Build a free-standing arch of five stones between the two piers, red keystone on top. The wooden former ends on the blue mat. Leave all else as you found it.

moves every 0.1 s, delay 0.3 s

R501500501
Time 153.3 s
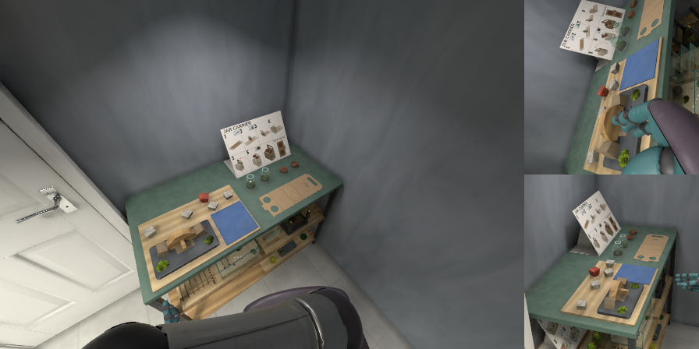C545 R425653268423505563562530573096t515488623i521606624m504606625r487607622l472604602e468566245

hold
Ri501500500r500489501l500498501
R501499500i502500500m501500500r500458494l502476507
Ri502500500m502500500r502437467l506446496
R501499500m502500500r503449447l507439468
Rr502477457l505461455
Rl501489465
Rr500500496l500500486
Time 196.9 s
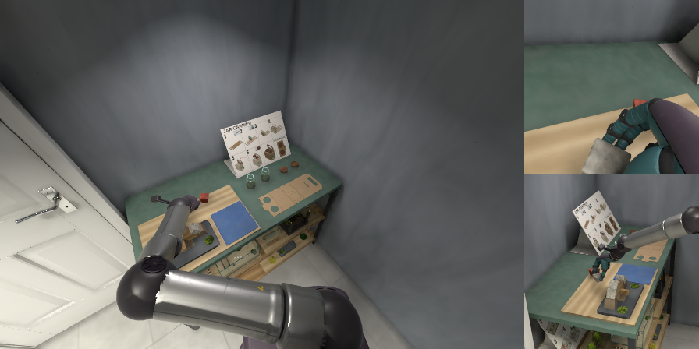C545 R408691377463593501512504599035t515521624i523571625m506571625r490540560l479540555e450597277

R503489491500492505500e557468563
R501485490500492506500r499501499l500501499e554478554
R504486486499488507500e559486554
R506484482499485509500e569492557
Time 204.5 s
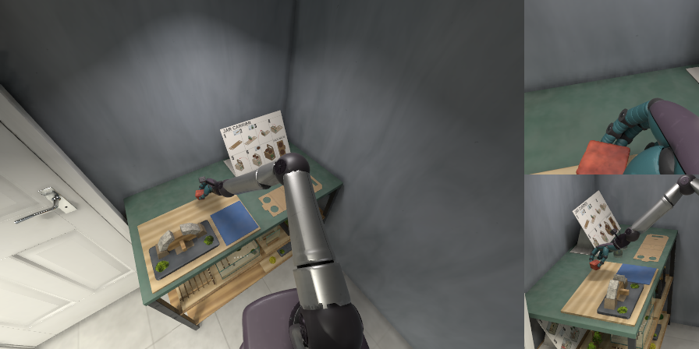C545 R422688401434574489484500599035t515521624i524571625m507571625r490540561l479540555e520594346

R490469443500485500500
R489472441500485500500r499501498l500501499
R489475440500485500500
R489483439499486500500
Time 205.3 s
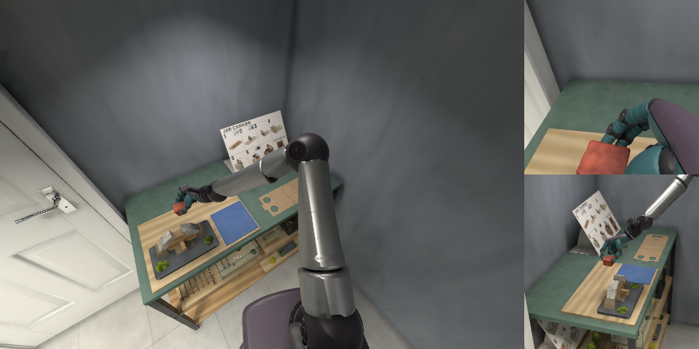C545 R414665362442575469453500588035t515521624i524571625m506571625r490542556l478542551e526573337

R499522491
R501511497
R502504499
hold
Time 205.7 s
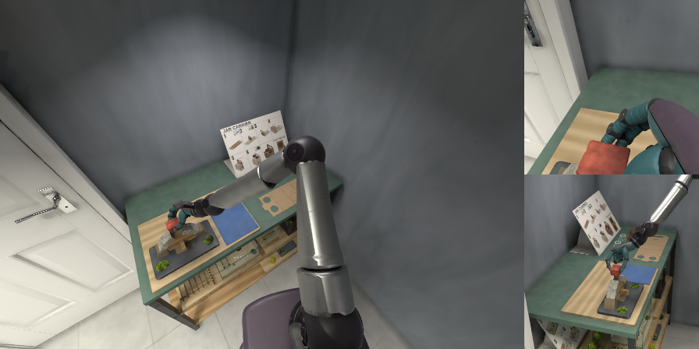C545 R412671348445575463445500583035t515521624i524571625m506571625r490543556l478542551e524577340

R501499499
hold
R501500499
R501504499
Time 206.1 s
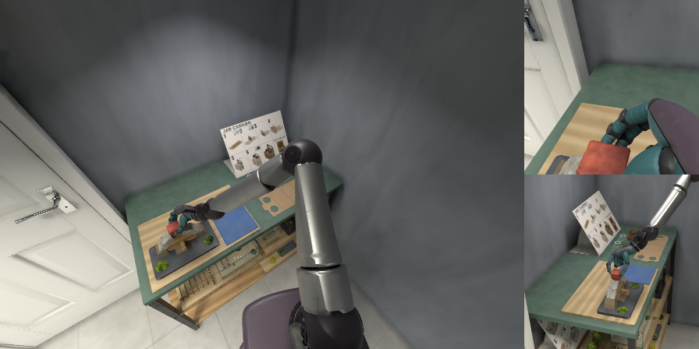C545 R411675347445574463444500583035t515521624i524571625m506571625r490543556l478542551e524580341

R500509500500500499500
R500512500
R500511500
R501509499501500500500
R501506499
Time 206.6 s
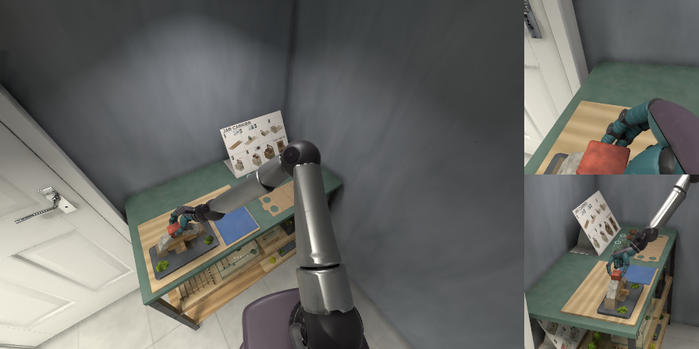C545 R411677347445575463444500583035t515521624i524571625m506571625r490543556l478542551e523581342

hold
hold
hold
R501501499t501508499i499496500m500496499
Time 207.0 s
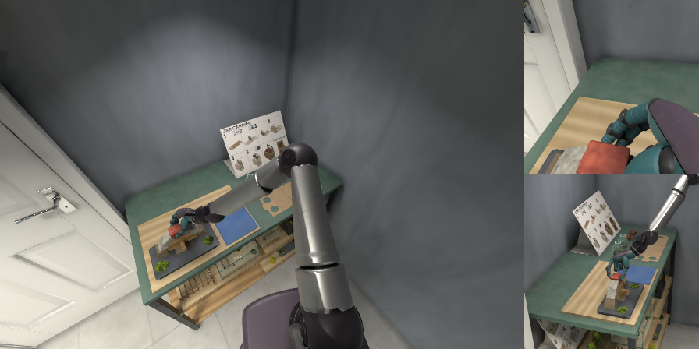C545 R411680347445575463444500583035t515521624i524571625m506571625r490543556l478542551e522584343

Rt499500500i500499500m500499500
Rt500498500i500502500m500502500
R501499499t500496500i500504500m500504500
R503492500t500491500i500511500m500512500r500499502l500499501
R506483500r500498506l500500503
R512469498501500500500t500495500m500507500r500499505l500499504
R517462494502499500500m500501500r500499503
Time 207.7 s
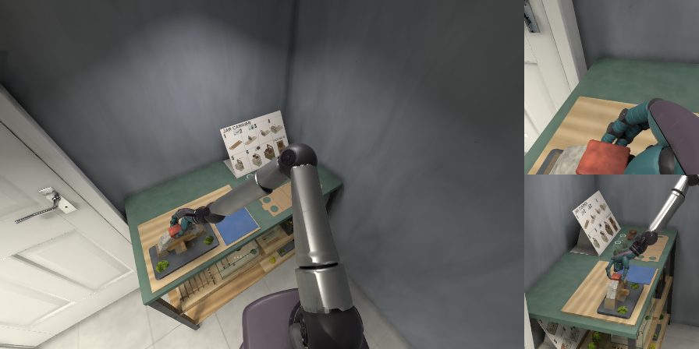C545 R411681347445575463444500583040t515518624i524573625m506573625r490543556l478542551e522585343

R516469490507495499500r500500502l501498504
R512484488513490497500r500500502
R507496487517487496500r500500502l501499503
R505502488518486496500r500500502
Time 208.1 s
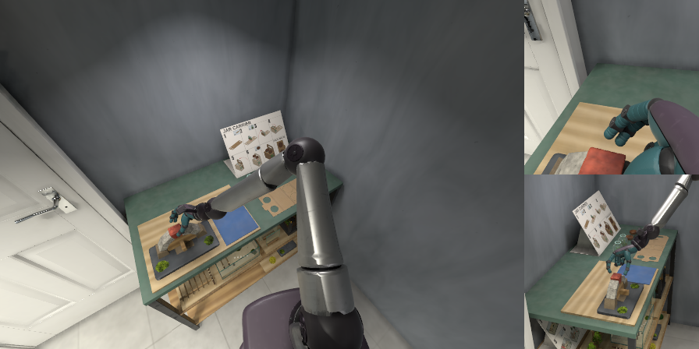C545 R414672347445576464444499583057t515511624i524582625m506583625r490541561l478541555e526576339

R504503488518487497500r500500502l500500502
R504504489518487497500r500500502
R504503489518487496500r500500502
R503504490518486496500
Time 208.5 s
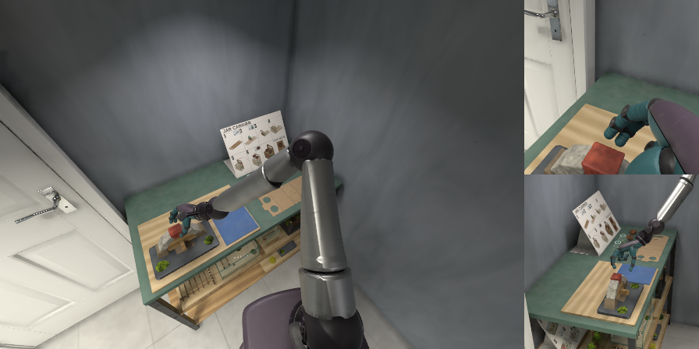C545 R418669343453583471433487574057t515511624i524582625m506582625r490541564l479539558e527570336

R503504490518486496500
R503505491518486496500
R503504491519487497500
R503504491519487497500
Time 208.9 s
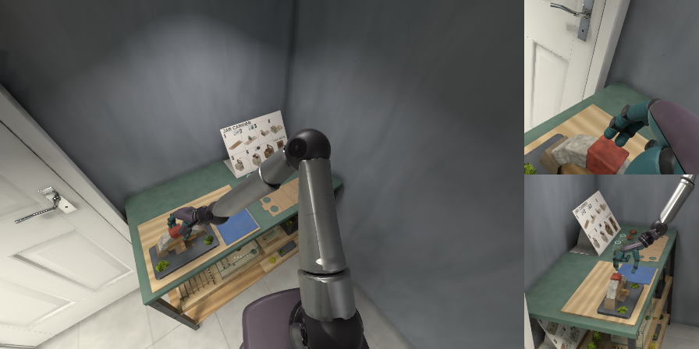C545 R419671340460590484422476557057t515511624i524582625m506582625r490540566l478539560e524568334

R503504491518487497500
R503505491518487496500
R503505491518487496500
R503505491518487496500
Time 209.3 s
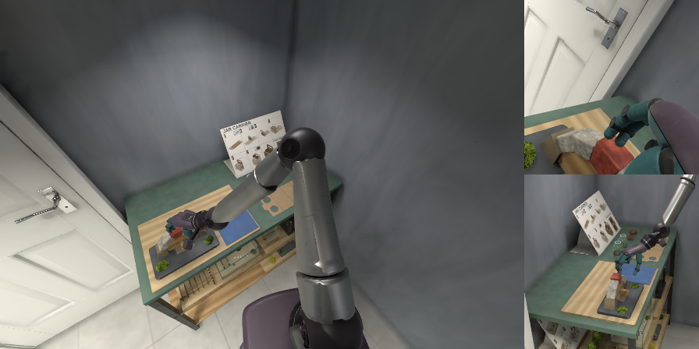C545 R420673338466594499413468537057t515511624i524582625m506582625r490540566l478539560e520566331

R502505491518487496500
R502506491518486496500
R503506491518486496500e485498494
R503507492518486497500e486499494
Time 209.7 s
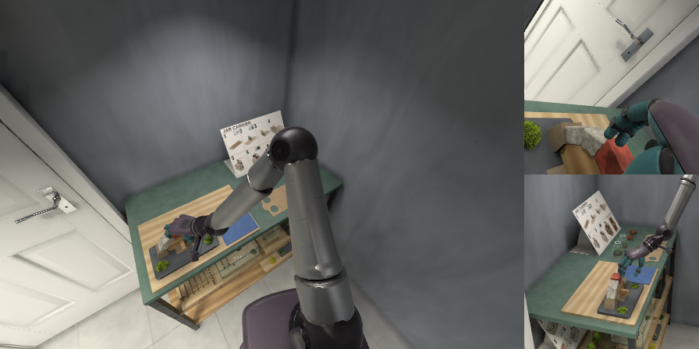C545 R421675336469594515407467515057t515511624i524582625m506582625r490540566l478539560e515563328

R503507492518487497500e484499493
R503508492519487497500e482499491
R503508492519487496500e482499491
R503508492518487496500e481500491
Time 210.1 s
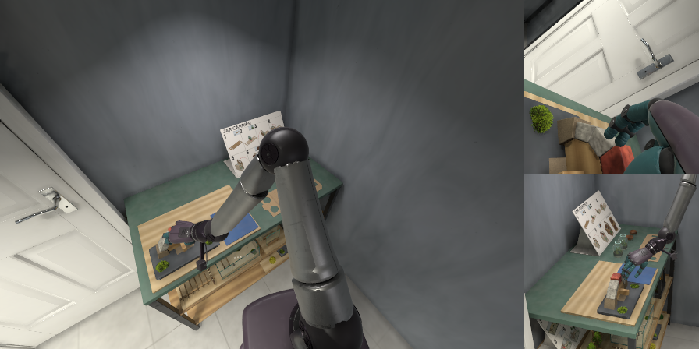C545 R421677334469590530405471492057t515511624i524582625m506582625r490540566l478539560e509562325

R503509493518487496500e481501492
R503510493518487496500
R502512493518487496500
R501512494518487496500
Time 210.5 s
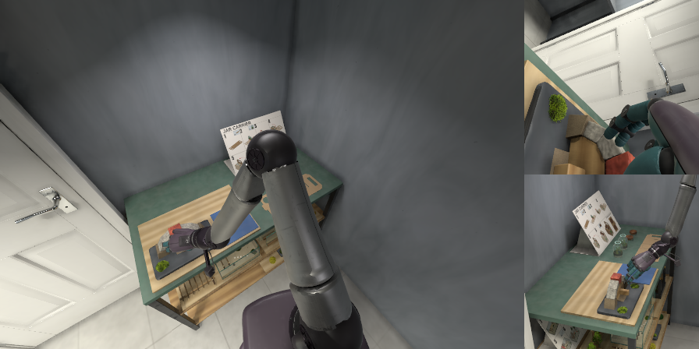C545 R422680332467583545407479470057t515511624i524582625m506582625r490540566l478539560e503562322

R499514498516488497500
R498516501513491498500
R497516505508495499500
R496513506
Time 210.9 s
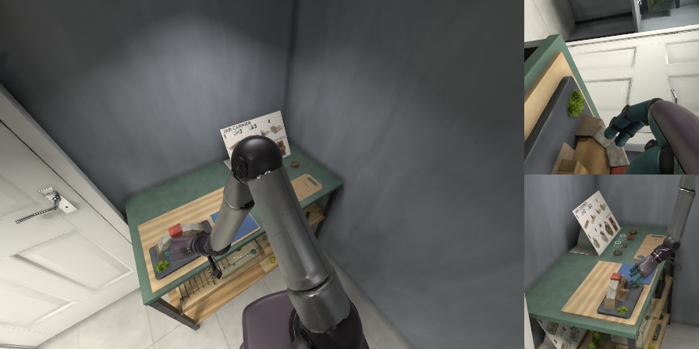C545 R422684330462573557413492452057t515511624i524582625m506582625r490540566l478539560e496564319

R497508505
hold
hold
hold
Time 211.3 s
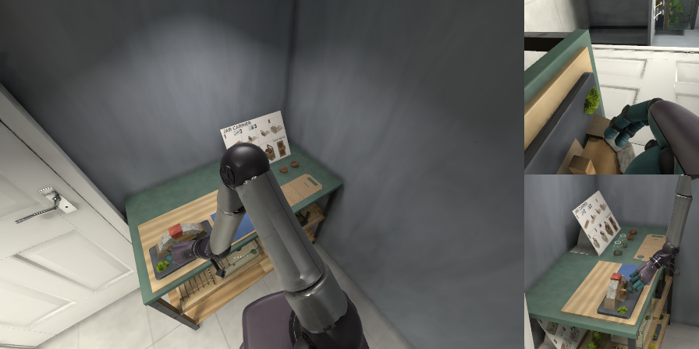C545 R421689332459567562417500445057t515511624i524582625m506582625r490540566l478539560e490568320

R498505504500499500500t500505500i500495500m500495500
R494510510
R492514513t500505500i500495500m500495500
R493513512t500504500i500495500m500495500
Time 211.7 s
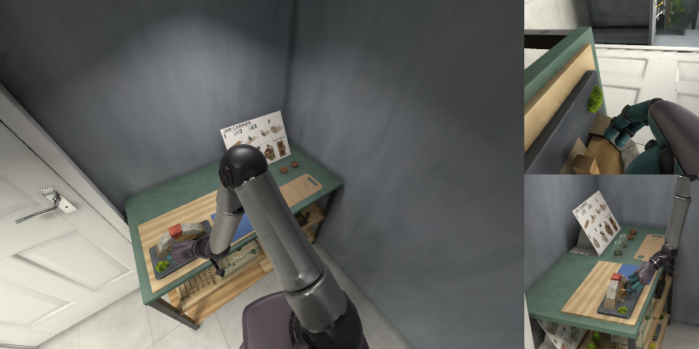C545 R420691333458567562417500444055t515511624i524582625m506581625r490540566l478539560e490570321

R495510510t500504500i500495500m500495500
R496507508t500504500i500495500m500495500
R497505505t500504500i500495500m500495500
R499503502t500504500i500495500m500495500
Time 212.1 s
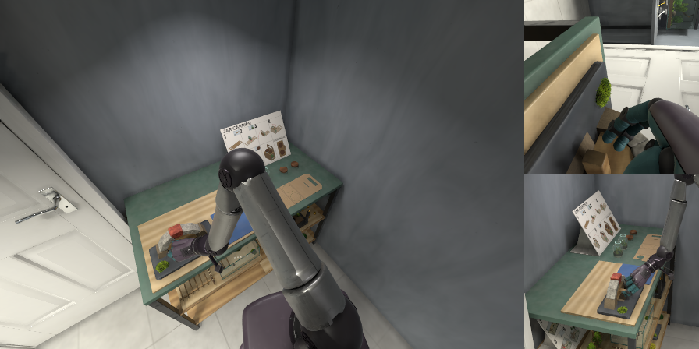C545 R417695336458567561417500444044t515517624i524575625m506575625r490540566l478539560e489574324

R500501501t500504500i500495500m500495500
Rt500505500i500495500m500495500
Rt500505500i500495500m500495500
Rt500505500i500495500m500495500
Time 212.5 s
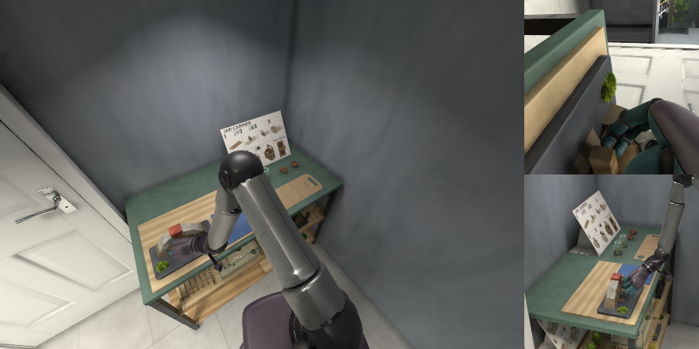C545 R416697338458567562417500444033t515521624i524569625m506569625r490540566l478539560e488577325

Rt500505500i500495500m500495500
Rt500505500i500495500m500495500
Rt500505500i500495500m500494500
Rt499505500i500494500m500494500
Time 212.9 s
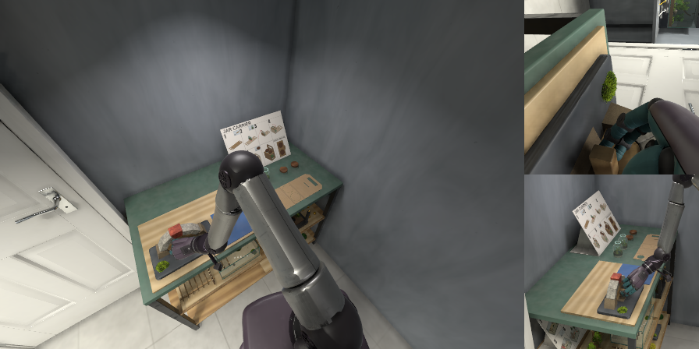C545 R416697339458567562417500444021t515527625i524563626m506563626r490540566l478539560e488577325

Rt500501499i500498499m500498499
Rt501511497i499495498m500495497r500500499l501500499
R502500499t502521493i498491496m499491495r500500497l501500497
R503500497t503526490i497488495m499488494
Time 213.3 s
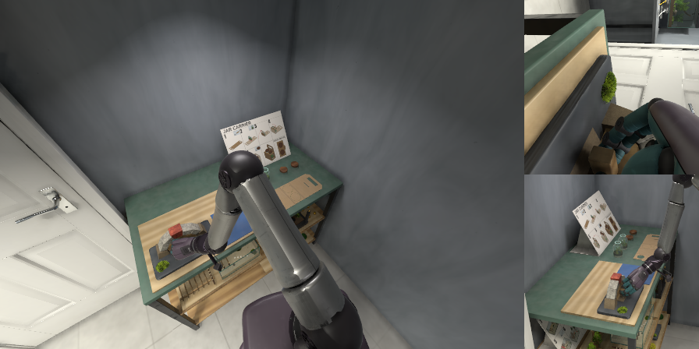C545 R416697338458567561417500444013t515530625i524558626m506558626r490540566l478539560e488577325

R504500494r500500497l501500497
R505500493t503525490i497487495m499487493r500500497l501500497
R506500491500500500500
R507501490i498486495r500500497l500500498
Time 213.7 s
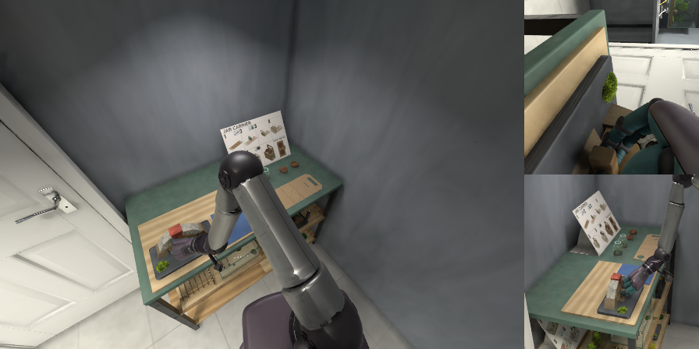C545 R416698338458567561417500444010t515533624i524558625m506558625r490540563l479539557e488577325

R509501488m500487494l500500498
R510501487t502524490r500501497l500500498
R511500484
R512500482r500501498l500501498
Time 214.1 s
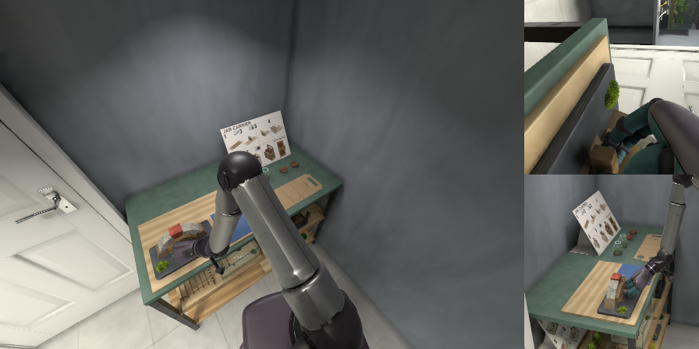C545 R418698335458567561417500444010t516533624i523558625m505558625r490540560l479539554e487577325

R513499481
R513497481
R513486485r499501499l500501499
R513472490
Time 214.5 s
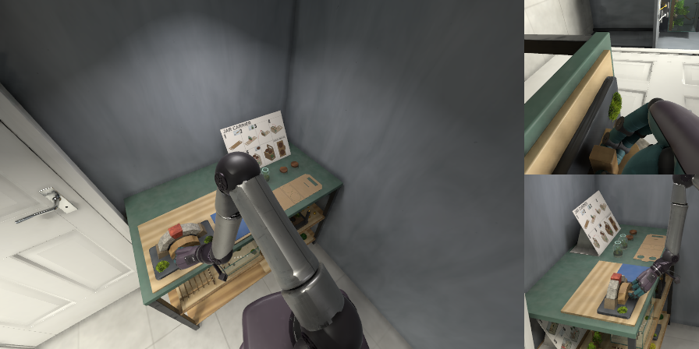C545 R423699329458567561417500444010t515533624i524558625m506558625r490541557l479540552e486576323

R517458501
R523452512
R530455526
R535463536e554470498
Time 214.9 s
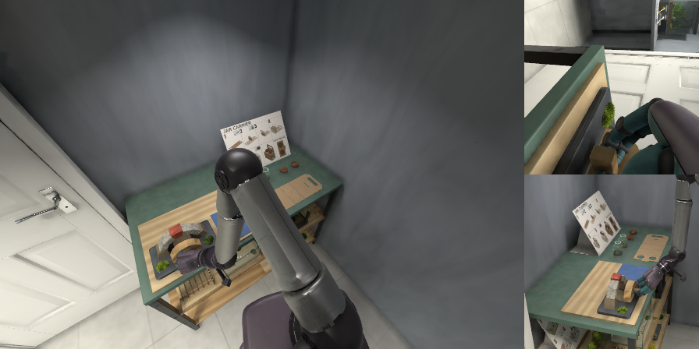C545 R426693325458567561417500444010t515533624i524558625m506558625r490542556l478541551e488572321

R537474543e552481505
R538483547
R539492550
R539499551
